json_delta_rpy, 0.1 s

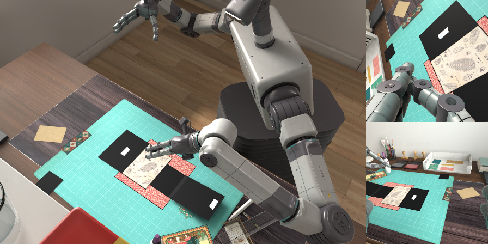R 578 -165 274, 44 85 -28, 89 -46 0, 126, tips 0 -75 146, 12 74 147, -12 74 147. L 559 278 151, 66 -32 -68, -75 -21 -63, 0, tips 0 -20 140, 12 -24 158, -12 -24 158. Camera 659 868 1029, -18 -61 -77, -98 18 8

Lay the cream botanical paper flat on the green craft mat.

{"left": {"position": {"x": 0.9, "y": -5.3, "z": -12.2}, "rotation": {"roll": 2.7, "pitch": 0.1, "yaw": -2.6}}}
